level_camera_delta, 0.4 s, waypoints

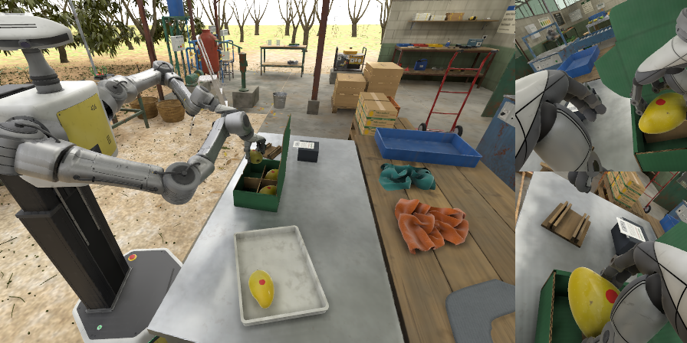R -19 542 957, 0 100 0, 66 0 75, 62, tips 12 11 134, 26 90 135, 7 87 135, -11 47 60. L -105 460 1064, 28 93 -22, -96 26 -13, 75, tips 11 -6 134, 26 -97 136, 7 -96 135, -11 -44 71. Base. Camera 679, 0 55 84, 100 1 0

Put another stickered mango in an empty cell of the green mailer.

R500549500500499500485t496512499i499492499m500496499r500500500 L500499499500500500501t500500500i500500500m500500500r500500499 B500500500
